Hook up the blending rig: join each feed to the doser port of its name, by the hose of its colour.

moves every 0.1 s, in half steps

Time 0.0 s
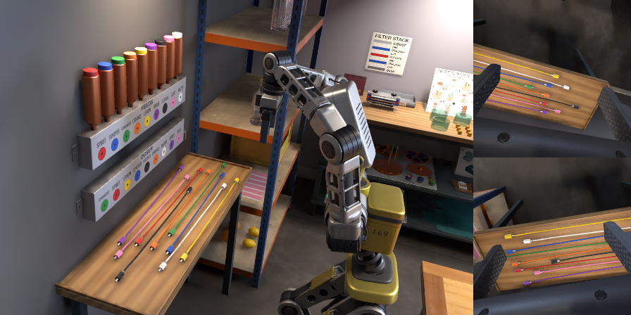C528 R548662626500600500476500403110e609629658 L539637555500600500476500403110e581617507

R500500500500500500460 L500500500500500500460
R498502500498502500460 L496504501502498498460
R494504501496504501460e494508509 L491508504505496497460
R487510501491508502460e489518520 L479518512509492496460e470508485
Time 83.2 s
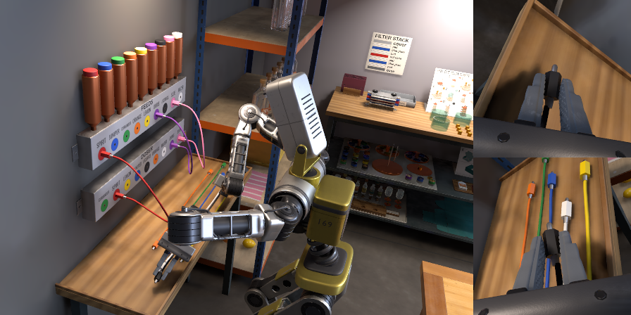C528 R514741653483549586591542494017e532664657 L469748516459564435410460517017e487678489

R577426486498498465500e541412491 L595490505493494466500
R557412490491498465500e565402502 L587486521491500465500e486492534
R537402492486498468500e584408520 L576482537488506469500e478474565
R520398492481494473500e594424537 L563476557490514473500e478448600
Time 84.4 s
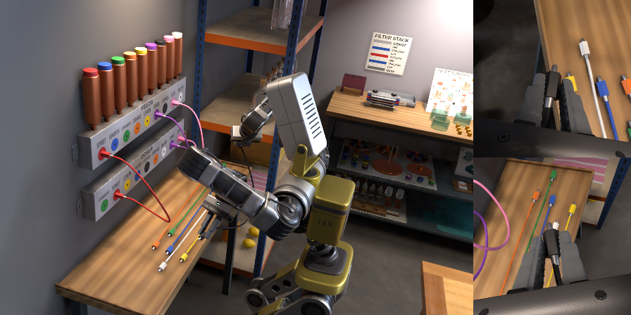C528 R523691648484574565598504520017e573633669 L497732554455570445423500564017e489653534

R475458494494478499500 L493472576503538497500e529466535
R470460496496476499500 L491472576502538498500
R468460495498476500500 L490470576504538501500
R466462497498476498500 L486472575504538501500
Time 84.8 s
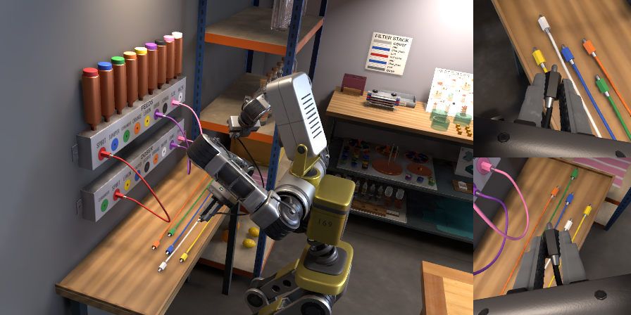C528 R517682647474576560593504537017e575634671 L496726570442572461444500583017e494648540

R464464496498474500500 L484472574504538501500
R460468497500472500500 L481472576504540501500
R458468497502472500500 L479474575503540503500
R453468498504470501500 L474476572503538505500
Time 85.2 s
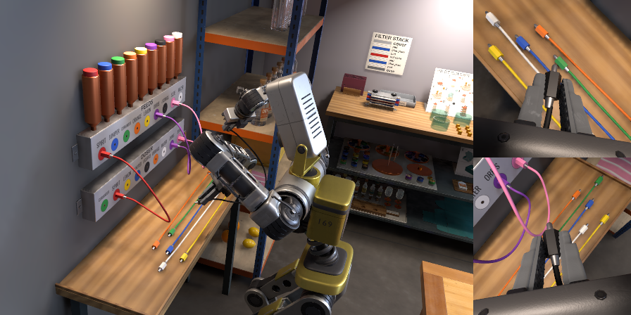C528 R509674646463576553584503555017e575635672 L492720587433572481470497595017e496646542

R449472501503468503500 L470476571505538505500
R442476502503466503500e498510508 L464478570505538505500
R438476503505464505500e494512509 L457482564505538505500
R433478506507464506500e484522517 L446486558507536506500
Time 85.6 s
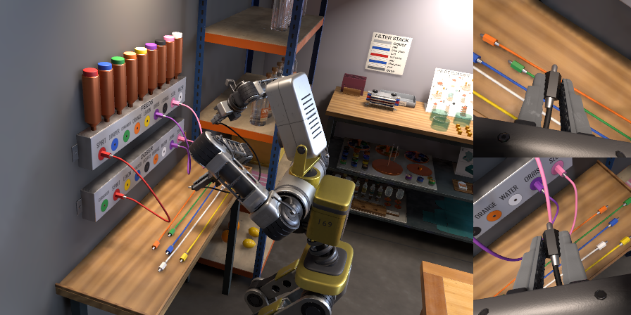C528 R497669646449574544567502574017e574638674 L484715602428569503498494600017e496647541

R428484511507464508500e482526518 L439488554509534506500
R421490515507464508500 L429492552507530506500
R417492516506464510500 L422494548507528506500
R411496521506466510500 L413496542505522505500
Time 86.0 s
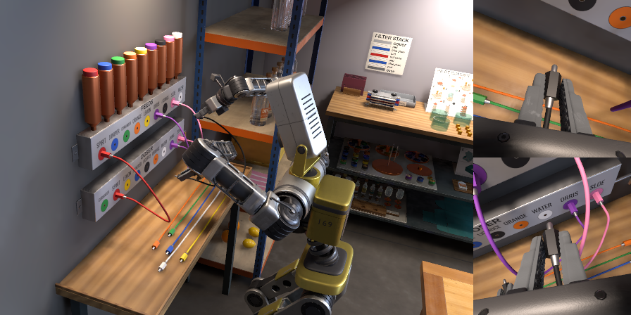C528 R480666649435569532545501589017e569644678 L469713613428566523522489597017e491651535

R409498525506470510500 L407498539503516503500
R419500525505480507500e470516497 L417500533502510502500
R434500520502490502500 L432500522
R455500511 L456498515502502500500
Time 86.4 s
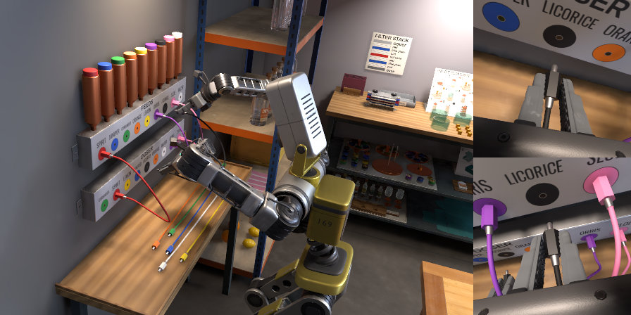C528 R462666655428565523531500595017e562648677 L452713620429564530530489595017e488656535

R472500506 L474500509
R489498504502500502500 L487500503
hold
hold
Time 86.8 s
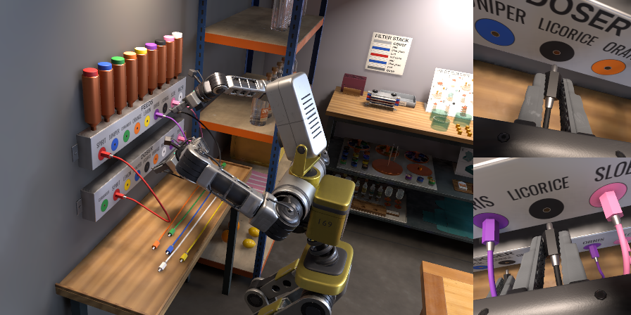C528 R459666656427564523530500595017e560648677 L448713621430564531530488594017e487658535

R500500500
hold
L500500500
R494500501 L496500501
R487500501 L489500504
R481500504498500498500 L482502506
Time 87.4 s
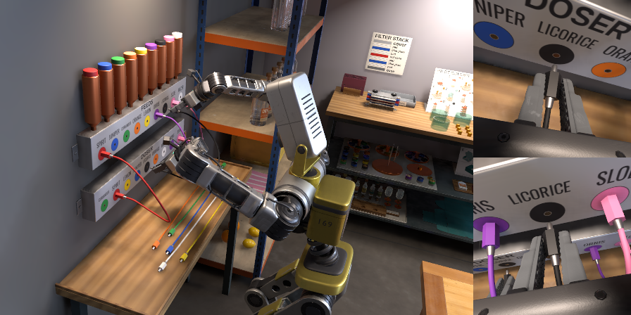C528 R457666656427565523530500595017e559649676 L446713622430564531530488595017e487658535

R478500505 L478502505500502500500
R480500506 L478500505
R483500504 L480500506
R485500505 L486500507
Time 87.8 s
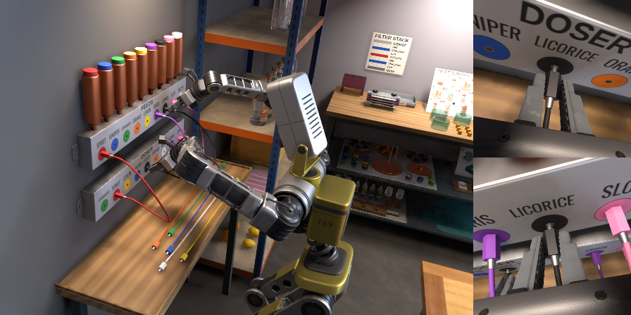C528 R454665657428566523531500595017e556649674 L443713623430564531531488594017e487660536

R482502506 L484500507
R483502504
L485502505
hold
hold
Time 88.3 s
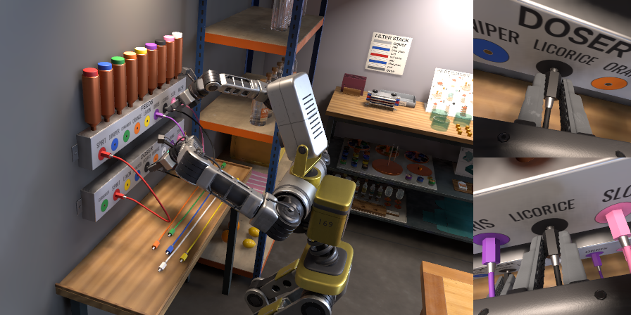C528 R453665657429566523531500595017e555649673 L442713623430565531531488594017e487660537

L481502504490500506500
L472502506482500508500
L466502507495500503500
L462504506519500498500
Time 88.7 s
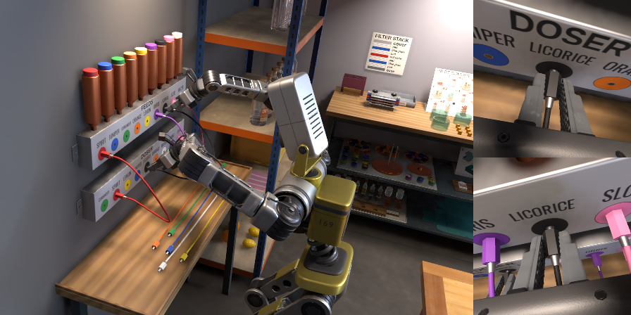C528 R453665657428566523531500595017e554649673 L442713623430566526531495595017e488660540

L462504504531500497500
R487502503 L468504505531498497500e488514469
R480504508495500505500 L479504504508498502500
R471506510488500508500 L485506503484500509500
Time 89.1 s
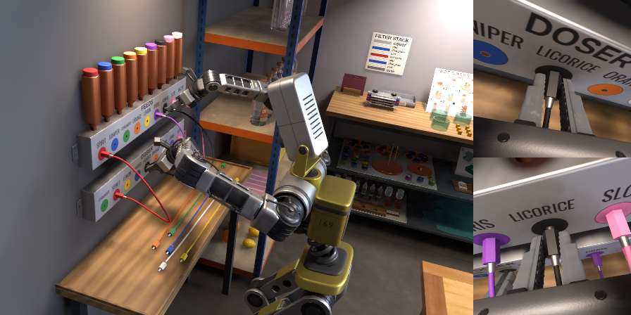C528 R453665658428566523531501595017e554650673 L441713624432564537531479593017e486661534

R468508514479500510500 L489506504482500508500
R466508513473500512500e501516515 L491506502
R468508514470500514500
R475508511472502514500 L493506503
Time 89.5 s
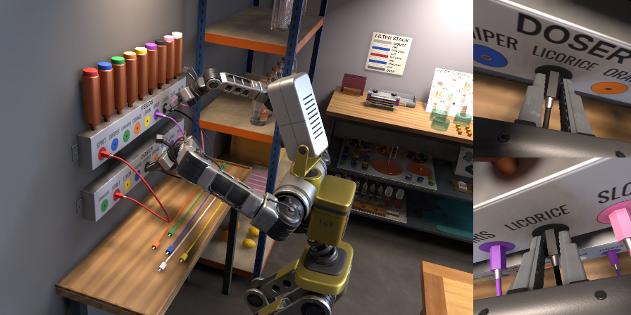C528 R452665658425565510530520593017e556653677 L441713624430564532531488594017e487660537

R482506508479502512500
R489504504 L496504501
R496502501497502505500 L500502500
R500500498 L502502500
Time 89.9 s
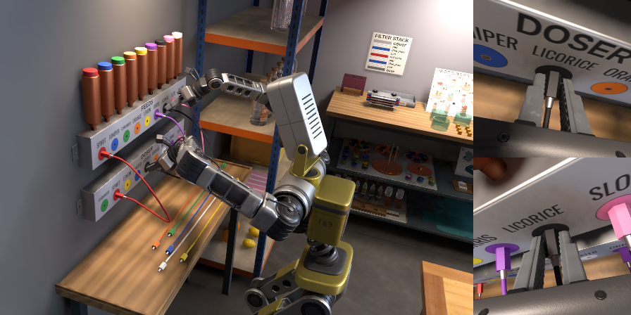C528 R452665658422563504529530591017e558655680 L441713624430564532531488594017e487660537

L502500500
hold
hold
R500500498500500500510 L502500500500500500510
R500500498500500500507 L502500500500500500507
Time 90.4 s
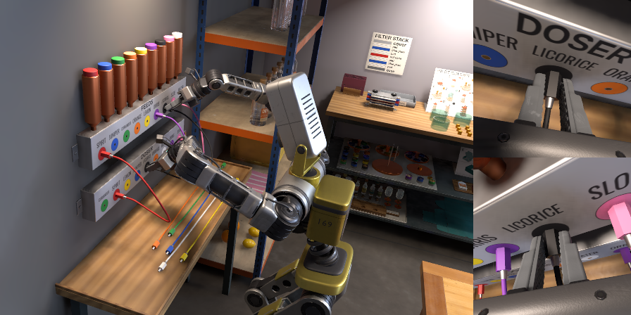C528 R452665658422562504529530591026e558655680 L441713624430564531531488594027e487660537

hold
hold
R504496501 L502496498
R512490501 L505490497
